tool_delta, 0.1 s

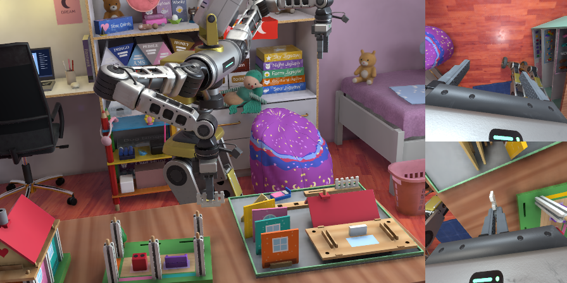R -49 686 1338, 0 100 0, 3 0 -100, 5. L 422 457 2093, 0 100 0, -37 0 -93, 110. Base. Camera 1608, -2 36 93, 100 6 0

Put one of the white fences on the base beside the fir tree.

R453524505500500500495 L500500500 B500500500
